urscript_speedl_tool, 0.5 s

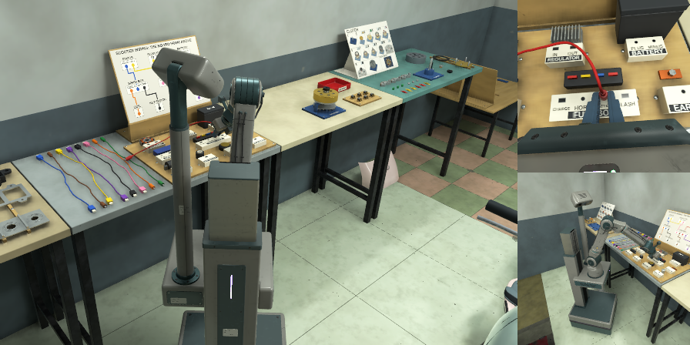R -140 903 1863, -42 76 49, 74 -2 67, 12. Base. Camera 1808, 2 50 86, 100 -4 0

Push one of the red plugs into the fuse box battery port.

speedl(in_tool([0.003, 0.000, -0.004, 0.00, 0.00, 0.00]), a=5)
rq_move(255)
set_base([0.000, 0.000, 0.000])
